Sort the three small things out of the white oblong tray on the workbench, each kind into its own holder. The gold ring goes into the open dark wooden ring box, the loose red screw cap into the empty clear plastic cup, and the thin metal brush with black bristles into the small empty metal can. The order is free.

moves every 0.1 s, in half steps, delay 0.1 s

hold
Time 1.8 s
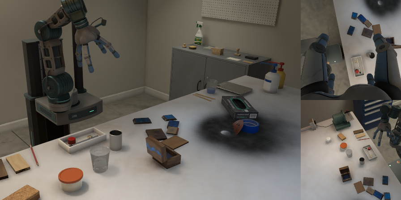C521 R444586587535592516485523404160t500407658i593500658m500593658r407500658e382560615

Ri503500499r497500499
Ri511500495r489500495
Ri518500490r482500490
Ri521500487r479500487
hold
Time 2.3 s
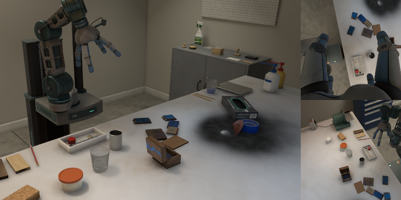C521 R444586587535592516485523404160t500407658i605500652m500593658r395500652e382560615

Ri513500491r487500491
Ri508500494r492500494
Ri507500494r493500494
Rt500501500i504500496m500499500r496500496
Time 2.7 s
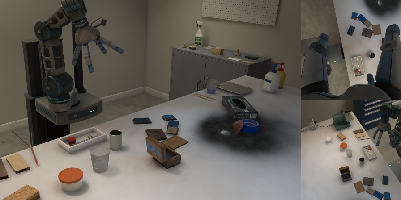C521 R444586587535592516485523404160t500407658i621500641m500593658r379500641e382560615

R496504499497504500500t500512500m500488500
R486508497492510497500
R476514495486518497500t500511500m500489500
R468520492480522497500t500510499m500490499
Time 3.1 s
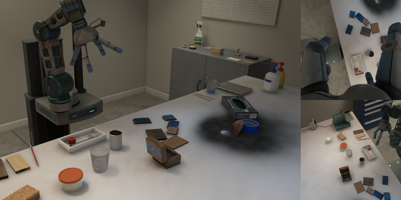C521 R443587586537592511480519404146t500418658i624500638m500583658r376500638e380560616

R463526488477526497500t500511500m500489500
R461530485476530498500t500511500m500489500
R462536481477532497500t500512500m500489500
R464542480476532495500t500511500m500489500
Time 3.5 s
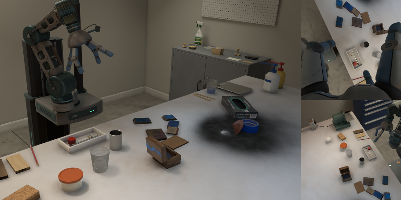C521 R435593583538592489461505408122t500430658i624500638m500571658r376500638e365567622

R464550477477532497500t500511500m500489500
R464560474480534497500t500512500m500489500
R465570464483534497500t500512500m500489500
R467582454486534497500t500512500m500489500
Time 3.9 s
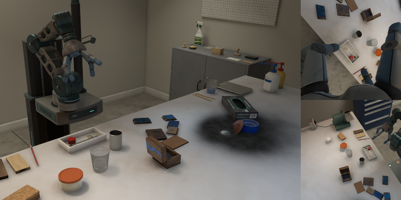C521 R427604577536587466440493420095t500445658i624500638m500559658r376500638e361580640

R472590449492532500500t500512500m500488500e462528484
R480594445496528501500t500512500m500488500e444502440
R487588443500522503500t500513500m500487500e437464424
R492578449501516501500t500511500m500487500e452428433
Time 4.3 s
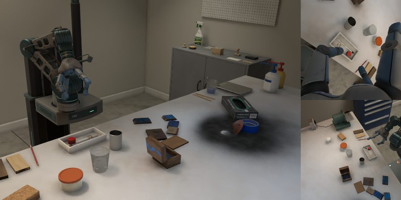C521 R423623566527585455425489435066t500460658i624500638m500545658r376500638e353586637

R494574456503514500500t500506500m500488500e482410459
R496582456504514499500t500503500m500494500e522408476
R498592455506514497500t500502499m500497499e554422475
R496594456506514497500t500501500m500497500e564442466
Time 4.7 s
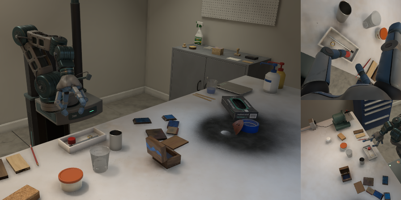C521 R421640556521586454418490444046t500468658i624500638m500533658r376500638e350569627

R496586465506510497500e563460456
R496570476504506499500m500498500e549476458
R497554489501504499500e534488467
R499532496
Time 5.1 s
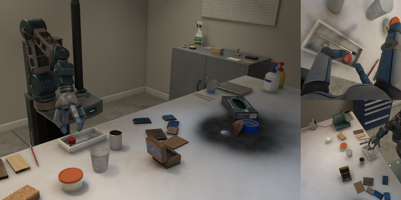C521 R421656549519588456414493450043t500469658i624500638m500531658r376500638e363560619

hold
R500502500
hold
hold
R500516497
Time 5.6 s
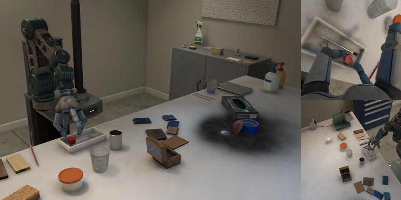C521 R421659549519587455414494450043t500469658i624500638m500531658r376500638e365559617

R497532497
R499536499
R500528500
R500516500
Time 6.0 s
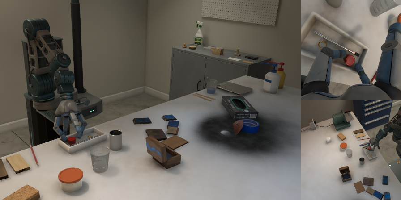C521 R420664549519588456414493450043t500469658i624500638m500531658r376500638e369559614

hold
hold
hold
Rt500513500m500488500
Rt500503499i499500501m500495499r501500501
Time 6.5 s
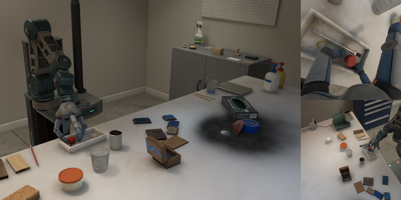C521 R420666549519587455414494450042t500469658i624500638m500530658r376500638e370559613

Rt500504500i500500499m500496500r500500499
Rt500503499i500500499m500497499r501500500
Rt500506499i498500502m500495498r502500502
Ri497500503r503500503
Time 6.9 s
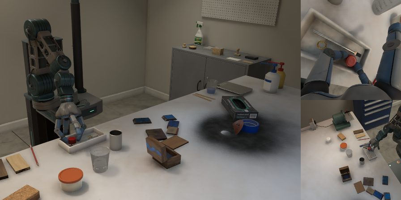C521 R420666549519587455414494450032t500475658i623500638m500526658r377500638e370559613

R500490500t500503499r503500503
R500472500i493500505r506500505
R500450500i494500505
R500430500i494500504r506500504e454500525
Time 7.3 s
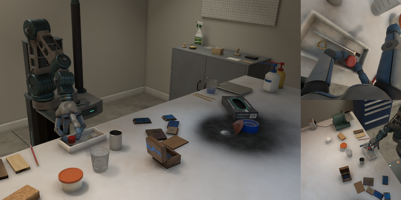C521 R420664549519587456414493450030t500476658i620500642m500525658r380500642e368559614

R507418493
R516410482499500499500
R536422460496500496500
R552446439494500494500
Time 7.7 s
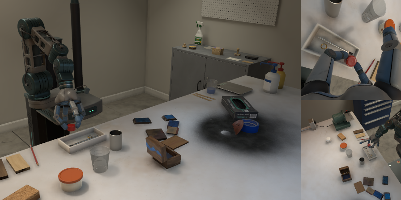C521 R422647547520587455414494450030t500476658i614500646m500525657r386500646e361559619

R561468425493500493500
R568484420492500491500
R569492419493500493500
R568494418494500494500
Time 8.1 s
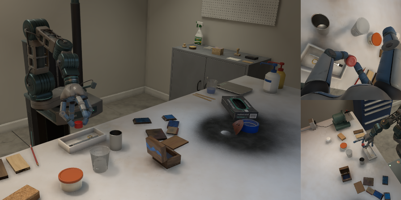C521 R434639533524584452413496450030t500476658i614500646m500525657r386500646e371559612

R571496418496500493500
R571496418
R565498423499500496500
R559504429499500496500e553530443
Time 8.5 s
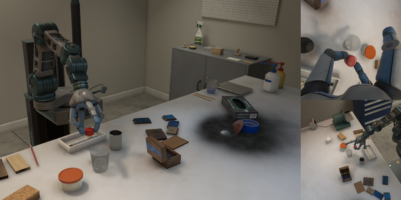C521 R448638516527583450413498450030t500476658i614500646m500525657r386500646e385562599

R546516444
R530526465
R517524483
R507514496
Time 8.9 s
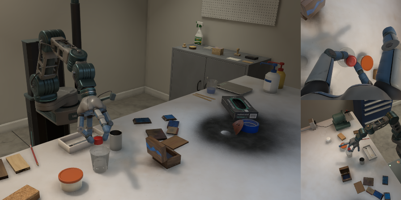C521 R458641504528582451413499450030t500476658i614500646m500525657r386500646e395567589

hold
hold
R500500500
R500502500
R499512499
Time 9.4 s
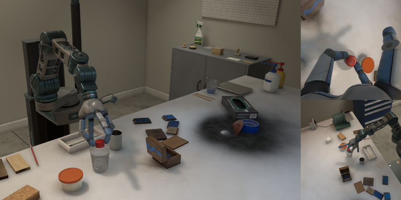C521 R459643503528582450413499450030t500476658i614500646m500525657r386500646e396568588

R500524500
R500528500501500499500
R500522500
R499512501
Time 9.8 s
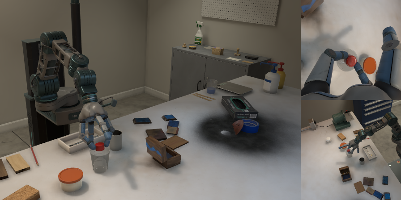C521 R459647503528582450413500450030t500476658i614500646m500525657r386500646e396569587

hold
hold
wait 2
R501500499t500502499m500498499
Rt500499500m500499500
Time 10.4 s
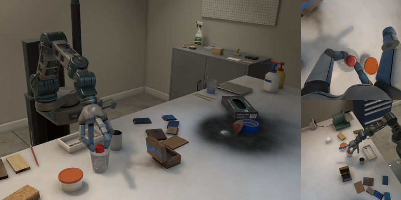C521 R459648503529582450413500450030t500476658i614500646m500525657r386500646e396569587

Rt500498500m500502500
Rt500496500m500504500
Rt500491500i503500498m500509500r497500498
Rt500493500i506500496m500506500r494500496
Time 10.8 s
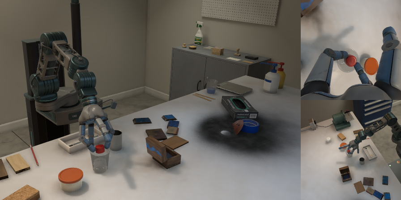C521 R459648503529582450413500450034t500474658i614500646m500527658r386500646e396569587

Ri506500496r492500494
Ri506500495
R497490503i505500496r495500496
R496472507
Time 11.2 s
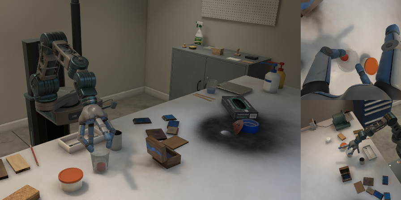C521 R459648503529582450413500450047t500467658i620500642m500533658r379500641e396569587

R496468507
R499480504i501500499
hold
hold
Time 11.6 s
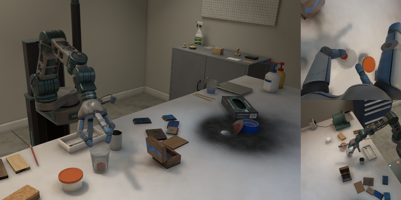C521 R458643504529582450413500450047t500467658i624500638m500533658r376500638e395568589

hold
hold
Rt500491503m500509503
Rt500473505m500528505
Rt500457503m500548503
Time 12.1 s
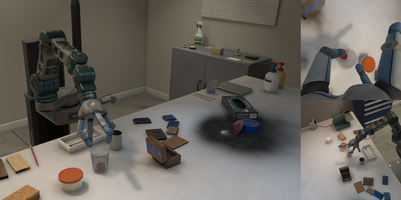C521 R458643504529582450413500450055t500462660i624500638m500537659r376500638e395568589

Rt500450497m500550498
Rm500537495
Rt500481495m500520495
hold
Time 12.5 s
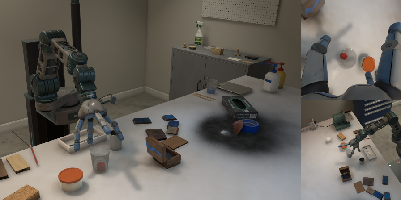C521 R458643504529582450413500450159t500410659i624500638m500588660r376500638e395568589

hold
R491500517499498501500t500505500m500495499
R482498537499496504500t500512500m500489499
R474496553499494504500t500512500m500489500
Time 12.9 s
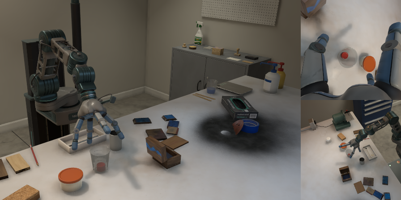C521 R457643506529582450414499449160t500410658i624500638m500590658r376500638e394567590

R468496562500492506500t500511500m500489500
R464498572503490509500t500511500m500489500
R461500580507490510500t500511500m500489500
R459504584510490513500t500511500m500489500
